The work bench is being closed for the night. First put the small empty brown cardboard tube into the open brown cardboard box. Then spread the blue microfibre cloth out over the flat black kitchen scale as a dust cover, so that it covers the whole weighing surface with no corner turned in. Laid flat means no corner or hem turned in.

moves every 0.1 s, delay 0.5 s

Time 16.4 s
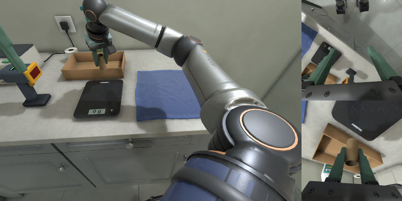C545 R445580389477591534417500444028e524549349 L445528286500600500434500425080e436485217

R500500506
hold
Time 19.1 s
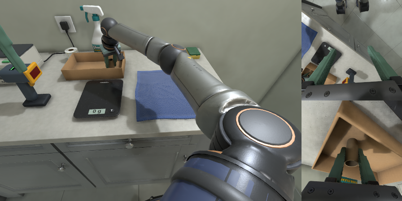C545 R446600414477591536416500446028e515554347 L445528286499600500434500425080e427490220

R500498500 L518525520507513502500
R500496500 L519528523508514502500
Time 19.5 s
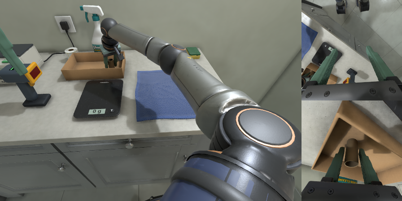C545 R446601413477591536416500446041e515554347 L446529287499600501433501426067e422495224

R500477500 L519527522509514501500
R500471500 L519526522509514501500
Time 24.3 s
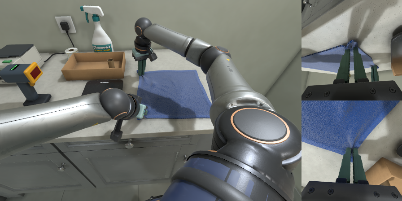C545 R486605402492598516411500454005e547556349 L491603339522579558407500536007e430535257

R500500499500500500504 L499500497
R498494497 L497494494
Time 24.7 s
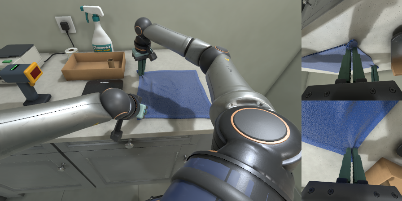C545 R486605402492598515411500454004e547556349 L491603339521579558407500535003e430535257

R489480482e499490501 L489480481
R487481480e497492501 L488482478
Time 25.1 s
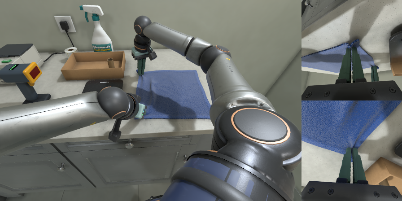C545 R486603400492598515411500454004e547556348 L490601337521580557407500536002e429534255

R491488485 L492488484
R494492491 L495493489
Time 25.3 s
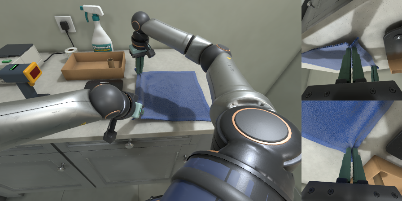C545 R484598397492598515411500454004e547555349 L488596333522580557407500536002e426530253

R497496496
hold
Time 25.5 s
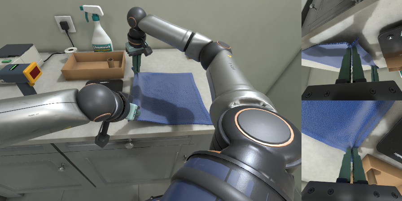C545 R481594392492598515411500454004e546553349 L486592328522579557407500536002e422527250

hold
hold
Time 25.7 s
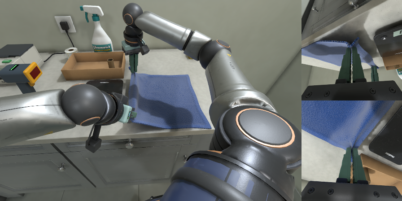C545 R478591388492598515411500454004e545552349 L483589324522579557407500536002e418524246

hold
hold
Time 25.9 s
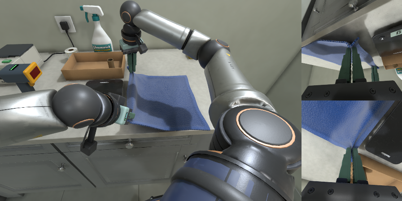C545 R477590386492598515411500454004e545551349 L482588322522579557407500536002e417522244

hold
R492501500500500501500 L492500499499499501500
R482501499500500502500 L482500498499499503500
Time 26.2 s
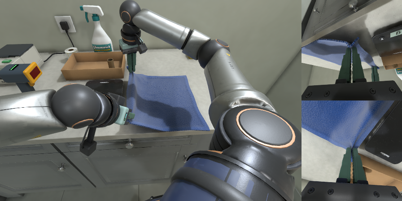C545 R477590386492598515411500454004e544551349 L482588322522580557407500536002e417522244

R467500498500500505500 L467501497500498505500
R454500497500500507500 L454501496500497507500e485492483
R448501497500500508500 L448501496500497508500
R446501497500500508500 L446502496500496508500
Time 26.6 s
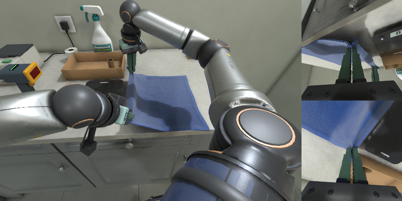C545 R477590386492598515411500454004e544551349 L482588322521580556407500536002e417522244

R446501497500500509500 L446502496500496508500
R446500496500500509500 L446501496499497509500
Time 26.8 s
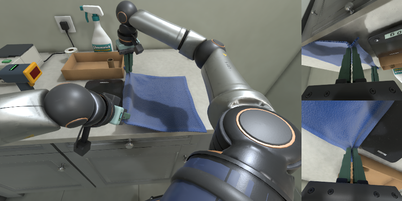C545 R472590386490598515411498454004e542552350 L477588322519580556406497535002e415522243

R447500496500500509500 L446501495499497509500
R446500497500500509500 L446501495500496508500
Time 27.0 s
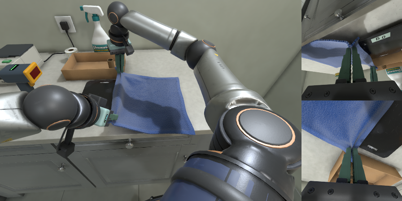C545 R461590385484598514412493454004e535552350 L466588321513581557406492532002e412520239

R446501497500500509500 L446502496500496508500
R450503497500500508500 L449505496500496508500
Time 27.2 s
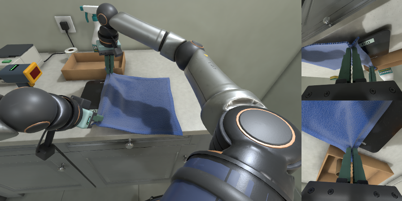C545 R449590384479597514412487454004e527553350 L455589321506581558405487530002e408520235

R464513498501500506500 L464514497500497507500e495503494
R479522499501500505500 L480523498500498505500e498506501
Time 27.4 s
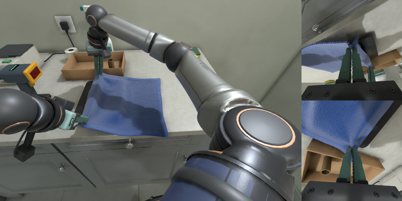C545 R438590383472595513413481454004e519553348 L443589320500582557406481528002e404519231

R493525501 L493524499
R501519501 L501518500
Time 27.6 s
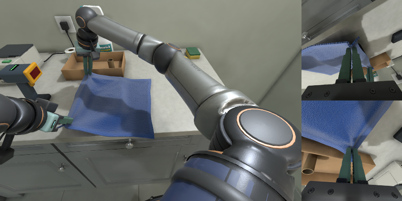C545 R426591383466593513415476454004e511553346 L431589319494582558406475525002e401519227

R502510500 L503510499
hold
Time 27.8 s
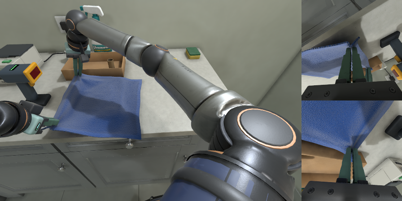C545 R416592382462591513416471454004e502552343 L421590318488581557407470522002e399520223

hold
hold
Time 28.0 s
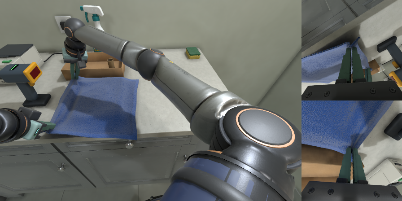C545 R412597382459590513417469454004e499554341 L417596318485581557408467522002e398521223

R501500501500500500524 L500500500499500500525
hold
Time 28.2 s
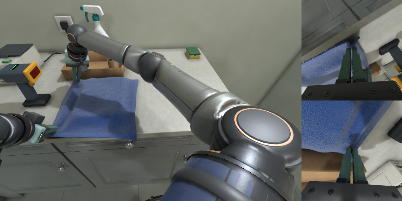C545 R413600382459590513417469454004e500557341 L418599318484581557408467521002e398523225

L500500500500500500500
hold
hold
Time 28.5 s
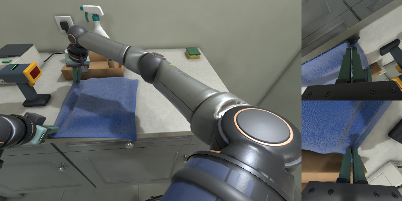C545 R413601382459590513417469454004e500557341 L418599318484580557408467521002e398524225

hold
R500496500e501494501 L500495499
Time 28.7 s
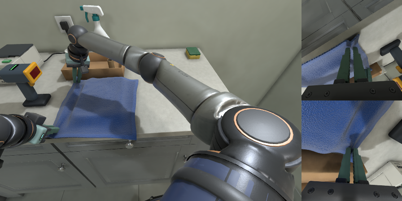C545 R413601382459590513417469454010e500557341 L418599318485581557408467522011e398524225

R501488499 L500487498
R503475498 L501475496
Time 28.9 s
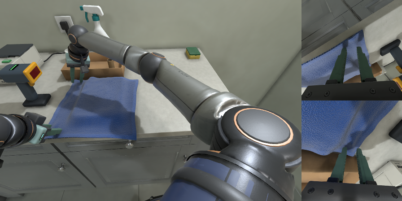C545 R413601382459590513417469454027e500557341 L418599318485581557408467522027e398524225

R506463495 L502464492
R513456490 L505457484
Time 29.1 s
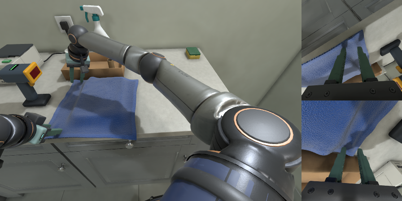C545 R413601382459590513417469454028e500557341 L418599318485581557408467522027e398524225

R521455482 L508456474
R526457476 L510457467
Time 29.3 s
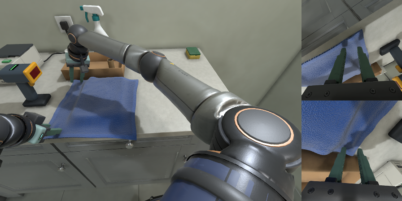C545 R413599382459590513417469454028e500557341 L418598318485581557408467522027e398523225

R528459473 L511459465e502477464
R525467476 L510466469e504481469
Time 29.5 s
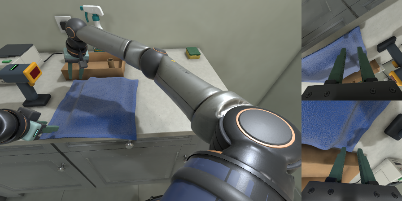C545 R414593381459590513417469454028e501554342 L418592317484581557408467522027e398521223

R518477483 L508477478
R509489491 L503488489
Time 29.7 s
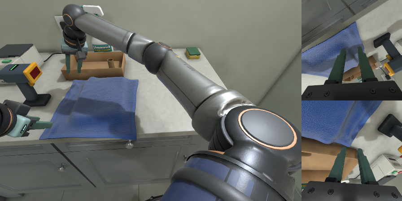C545 R417584379459590513417469454028e504551343 L420582312484581557408467522027e399516218

R503496497 L500495496
hold
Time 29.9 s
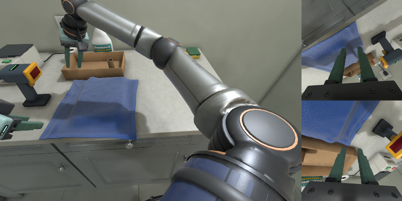C545 R423574373458590514417469454028e509549346 L422573305484581557408467522027e398511211

hold
hold
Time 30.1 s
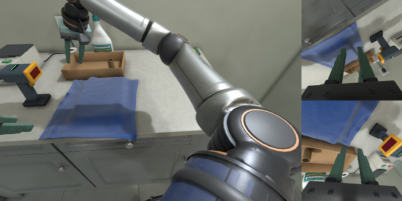C545 R428567369458590514417469453028e514547348 L424566299484580557408467522027e399506204

hold
hold
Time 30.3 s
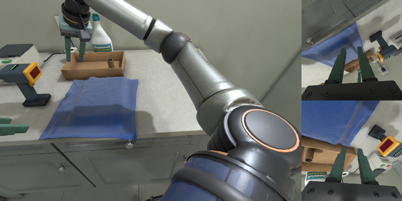C545 R430566367459590514417469454028e516546348 L424564296484581557408467522027e399505201

hold
hold
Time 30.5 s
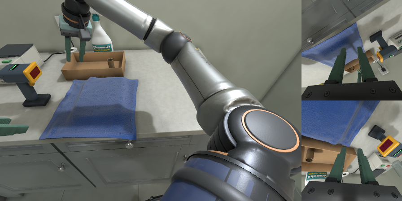C545 R430566367459590514417469454028e516546348 L424564296484581557408467522027e399505201

hold
hold
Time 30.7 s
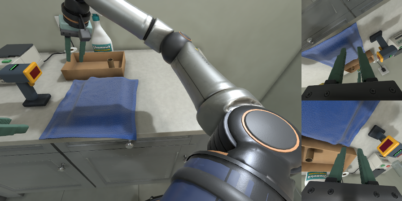C545 R430566367459590513417469454028e516546348 L424564296484581557408467522027e399505201

hold
hold
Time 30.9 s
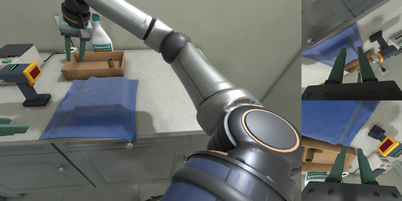C545 R430566367459590513417469454028e516546348 L424564296484581557408467522027e399505201

hold
hold
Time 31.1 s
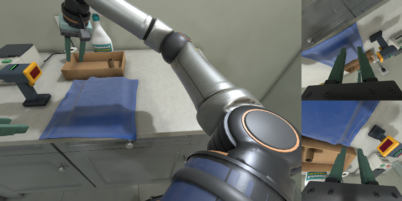C545 R430566367459590513417469454028e516546348 L424564296484581557408467522027e399505201

done
